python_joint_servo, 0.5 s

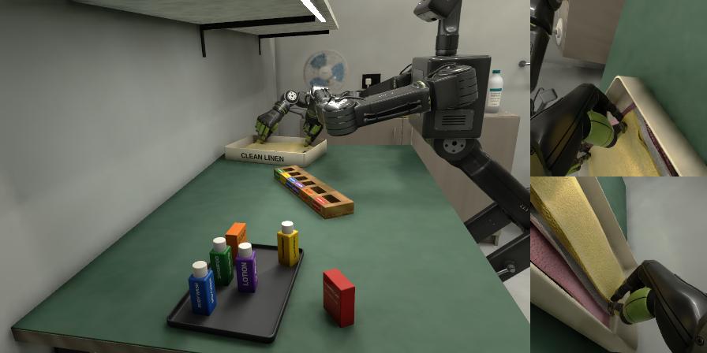R joints 64 31 -54 68 84 -51 -62, 671 -146 44, 47 4 -88, 25 95 18, 0, tips 15 33 125, 18 46 124, 7 45 63, -10 43 56, -22 42 51. L joints 77 16 -81 96 71 -62 -35, 477 -84 45, 47 4 -88, 24 95 17, 0, tips 16 -40 122, 16 -56 123, 7 -45 63, -10 -43 56, -22 -42 51. Torso joints 318. Base. Camera 339 1307 382, 21 -93 -32, -98 -20 -5
right.servo_j([1.115, 0.547, -0.935, 1.179, 1.466, -0.899, -1.085])
right.gripper.move(0.000)
right.move_thumb(0.015, 0.033, 0.125)
right.move_index(0.018, 0.046, 0.124)
right.move_middle(0.007, 0.045, 0.063)
right.move_ring(-0.010, 0.043, 0.056)
right.move_little(-0.022, 0.042, 0.051)
left.servo_j([1.352, 0.273, -1.407, 1.676, 1.231, -1.076, -0.613])
left.gripper.move(0.000)
left.move_thumb(0.016, -0.040, 0.122)
left.move_index(0.016, -0.056, 0.123)
left.move_middle(0.007, -0.045, 0.063)
left.move_ring(-0.010, -0.043, 0.056)
left.move_little(-0.022, -0.042, 0.051)
torso.move(0.318)
base.move(0.000, 0.000, 0.000)

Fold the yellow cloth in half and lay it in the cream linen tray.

right.servo_j([1.129, 0.558, -0.935, 1.188, 1.465, -0.922, -1.075])
right.move_thumb(0.015, 0.036, 0.123)
right.move_index(0.016, 0.057, 0.124)
right.move_middle(0.007, 0.046, 0.070)
right.move_ring(-0.010, 0.042, 0.061)
right.move_little(-0.021, 0.040, 0.056)
left.servo_j([1.356, 0.264, -1.400, 1.681, 1.238, -1.079, -0.605])
left.move_thumb(0.016, -0.035, 0.122)
left.move_index(0.016, -0.058, 0.123)
left.move_middle(0.007, -0.044, 0.069)
left.move_ring(-0.010, -0.039, 0.062)
left.move_little(-0.021, -0.040, 0.055)
